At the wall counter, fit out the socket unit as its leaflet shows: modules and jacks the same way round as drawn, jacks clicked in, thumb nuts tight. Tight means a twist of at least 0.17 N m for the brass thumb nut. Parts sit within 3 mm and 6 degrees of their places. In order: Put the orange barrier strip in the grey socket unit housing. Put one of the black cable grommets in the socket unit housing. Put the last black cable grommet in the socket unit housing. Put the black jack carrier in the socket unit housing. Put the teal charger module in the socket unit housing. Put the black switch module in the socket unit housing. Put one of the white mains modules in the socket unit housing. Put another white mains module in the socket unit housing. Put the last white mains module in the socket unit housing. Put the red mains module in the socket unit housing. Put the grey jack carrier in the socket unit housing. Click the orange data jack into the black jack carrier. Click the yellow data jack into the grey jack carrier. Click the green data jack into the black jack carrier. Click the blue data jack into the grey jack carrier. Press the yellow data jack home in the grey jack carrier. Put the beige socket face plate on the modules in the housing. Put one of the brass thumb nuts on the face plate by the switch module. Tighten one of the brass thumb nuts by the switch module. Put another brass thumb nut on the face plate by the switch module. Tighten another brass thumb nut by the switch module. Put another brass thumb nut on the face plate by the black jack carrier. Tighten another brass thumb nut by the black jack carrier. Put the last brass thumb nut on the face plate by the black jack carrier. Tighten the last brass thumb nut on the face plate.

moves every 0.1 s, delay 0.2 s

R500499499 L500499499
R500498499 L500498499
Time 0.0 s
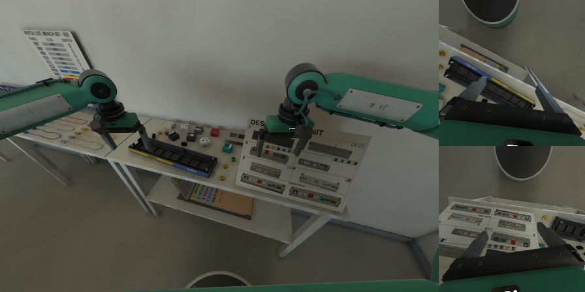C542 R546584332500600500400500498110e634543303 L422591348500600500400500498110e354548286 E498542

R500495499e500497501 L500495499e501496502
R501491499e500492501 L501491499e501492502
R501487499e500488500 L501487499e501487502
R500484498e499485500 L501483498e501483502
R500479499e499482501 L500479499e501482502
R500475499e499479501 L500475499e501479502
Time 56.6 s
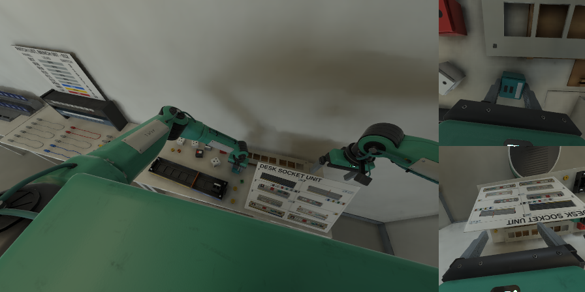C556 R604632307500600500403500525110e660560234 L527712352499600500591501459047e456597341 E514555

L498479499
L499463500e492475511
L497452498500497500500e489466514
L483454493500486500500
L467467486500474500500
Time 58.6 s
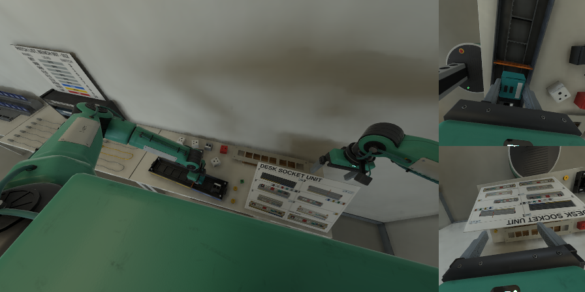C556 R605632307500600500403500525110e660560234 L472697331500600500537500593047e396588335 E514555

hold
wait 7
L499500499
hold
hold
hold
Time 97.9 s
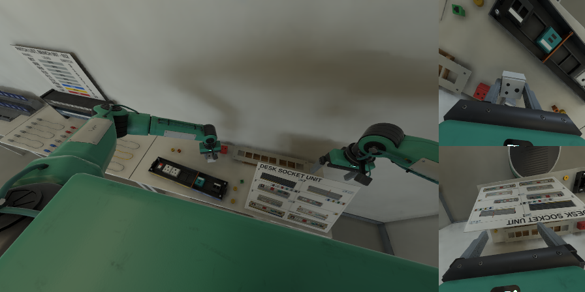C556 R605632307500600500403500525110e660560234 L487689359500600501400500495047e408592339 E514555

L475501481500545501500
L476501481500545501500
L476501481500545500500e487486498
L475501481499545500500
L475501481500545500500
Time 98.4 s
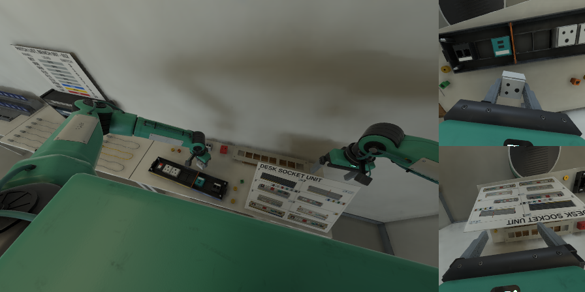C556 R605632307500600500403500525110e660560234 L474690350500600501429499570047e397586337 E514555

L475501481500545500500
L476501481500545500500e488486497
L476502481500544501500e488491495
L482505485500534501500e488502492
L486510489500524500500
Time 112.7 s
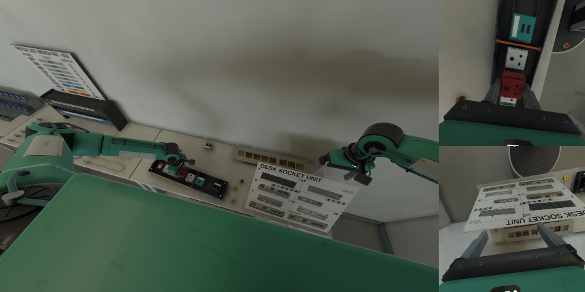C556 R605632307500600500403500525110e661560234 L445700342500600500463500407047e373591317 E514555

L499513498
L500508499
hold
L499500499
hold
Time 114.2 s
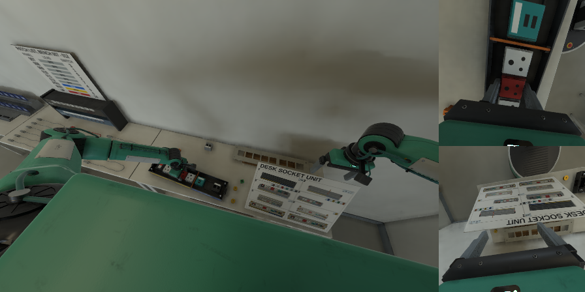C556 R605632307500600500403500525110e660560234 L445710341500600500463500407058e376597317 E514555

hold
hold
L500491499
L500481500e495489502
L499468500e491482501
L501461502500499500508e490481500
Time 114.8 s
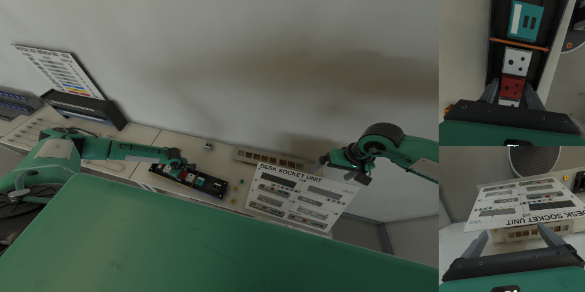C556 R605632307500600500403500525110e660560234 L445708341500600500463500407058e376597317 E514555

L512467516e502488508
L523479533500499500500e518498519
L531490545500498500500e531506526
L534499549500498501500e539510528
L534502549500498500500e542511526
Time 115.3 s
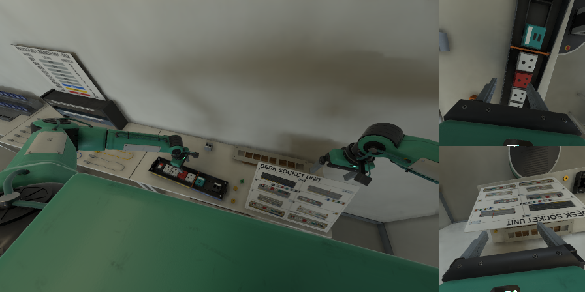C556 R605632308500600500403500525110e661560235 L452694351500600500465501406066e376590321 E514555

L535501549500498500500e544510525
L534502548501498500500e547509524
L534502549501498500500
L533502549501498500500
L531505544500498500500
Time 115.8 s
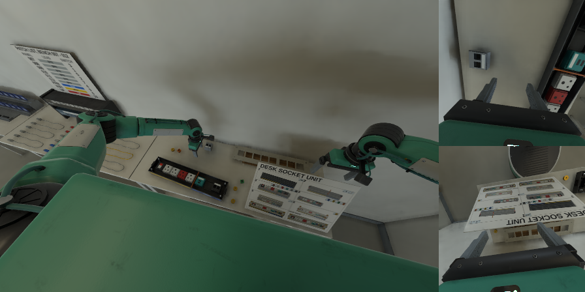C556 R605632307500600500403500525110e660560234 L470695377500600500468500405066e398595333 E514555

L522512531
L512519518501499500500
L503517507
L499510501
L498504499
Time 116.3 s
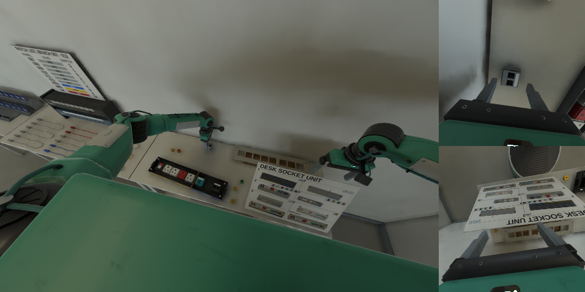C556 R605632307500600500403500525110e660560233 L482701394499600499471499404066e420601339 E514555

hold
hold
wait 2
L498499499
L497499499
hold
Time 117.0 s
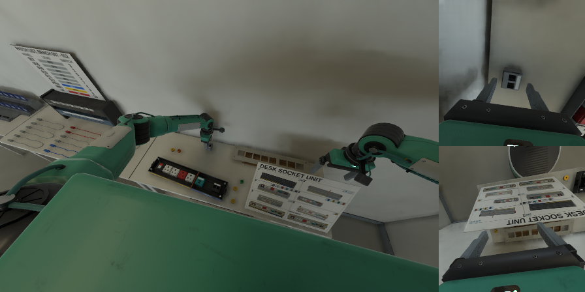C556 R605632307500600500403500525110e660560234 L482703395499600500471500404066e423603338 E514555

hold
hold
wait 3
L499505499
L500511500
L500516500
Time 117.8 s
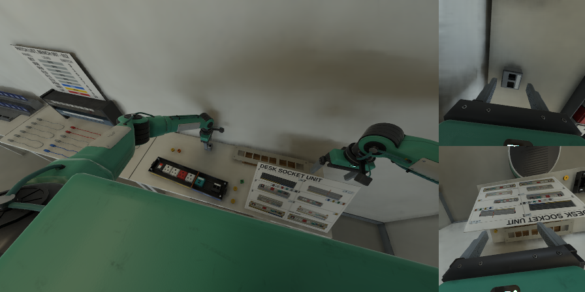C556 R605632307500600500403500525110e660560234 L482703395499600500471500404066e422603338 E514555

L500517500e514507497
L499513499
L500507499
L499503499
hold
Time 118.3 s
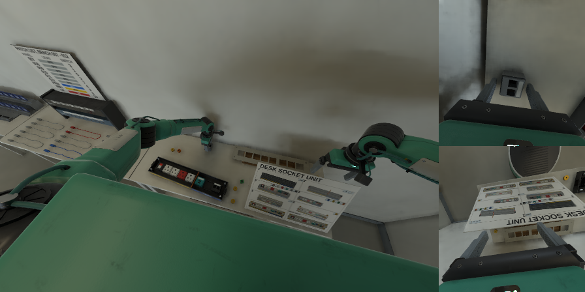C556 R605632307500600500403500525110e660560234 L482711395499600500471500404066e427606337 E514555

hold
L499499499500501500460
L499499499500501500460
L499498499500500499460
L499498499501500499490
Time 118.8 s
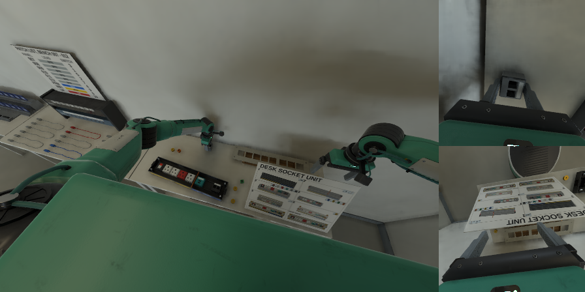C556 R605632307500600500403500525110e660560234 L482712395499600500470500405048e428607337 E514555

L499499499501500500490
L499499499500500500490
hold
L499499499
hold
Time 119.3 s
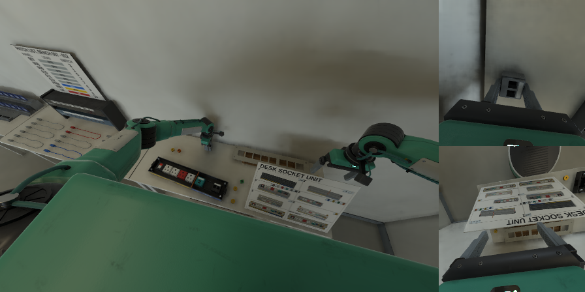C556 R605632307500600500403500525110e660560234 L482712395500600500470500405047e427607337 E514555

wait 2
L499490499
L499478499
L499460499
L499448496500503500500e477474509
L499453487500517500500e476473507
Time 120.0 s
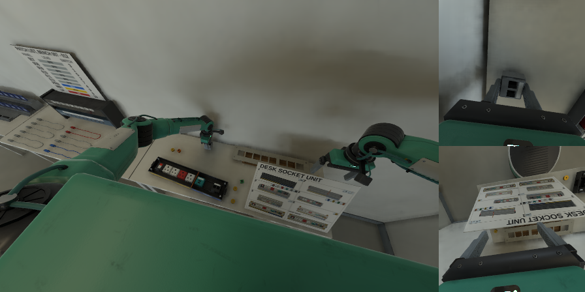C556 R605632307500600500403500525110e660560233 L482706395500600500470500405047e425605337 E514555

L500469475499532500500e479480503
L500485467499541500500e483489500
L500496465499545500500e487494499
L501501464500547500500e490495499
L500501465500546500500
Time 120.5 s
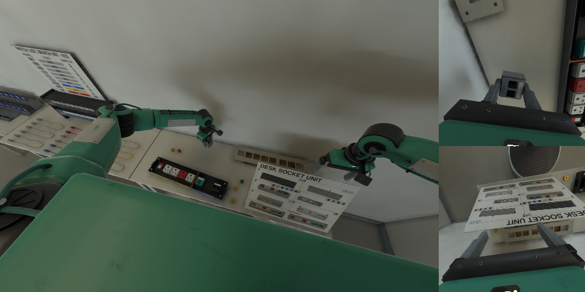C556 R605632307500600500403500525110e660560234 L482689385500600501430501429047e411593340 E514555

L500500464500546500500
L500501464500546500500
L501501464500546500500e497494501
L500501465500546501500e500492503
L500500465499546501500e499493502
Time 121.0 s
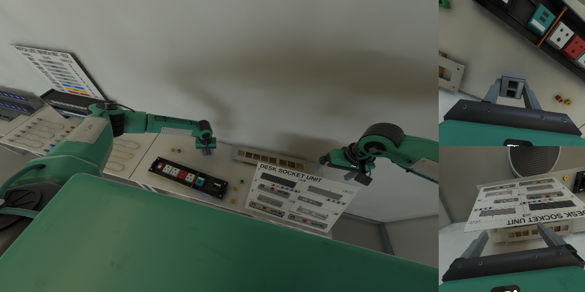C556 R605632307500600500403500525110e660560234 L483690366500600501400500507047e405591339 E514555

L500501464499546500500e500495502
L500500465500545500500e502494503
L500501465500546500500e503495503
L501501465500546500500e505495504
L501501465499546500500e507494505
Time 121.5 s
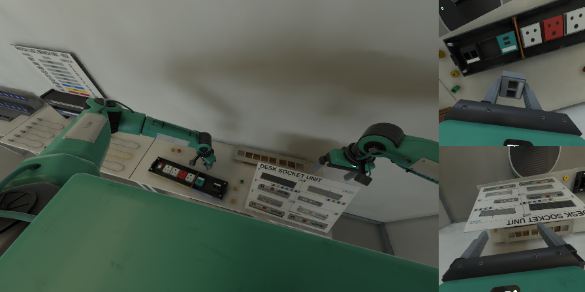C556 R605632307500600500403500525110e660560234 L483691348500600501440499580047e404587340 E514555

L500500464500546500500e508494505
L500501466500544500500e511494506
L500505472500535500500e512498505
L500509480499525500500e511502503
L499512489499514500500e509506501
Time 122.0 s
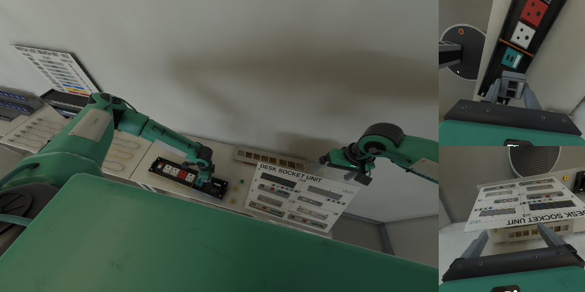C556 R605632307500600500403500525110e660560234 L484692330500600501518499598047e408584342 E514555

L499514494500507500500e507508500
L499512498e505508499
L499509499e504506499
L499504499e503503500
hold
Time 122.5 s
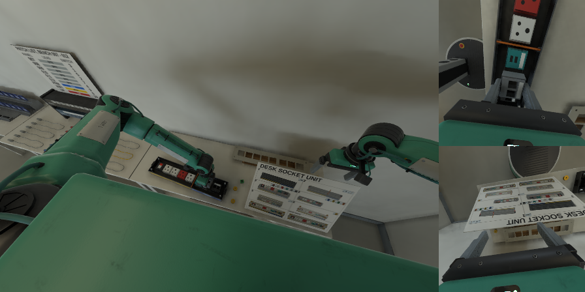C556 R605632307500600500403500525110e660560234 L484698326500600500537500593047e412587342 E514555

hold
hold
hold
L499500499
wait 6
L500506500
L501513500
L501517500
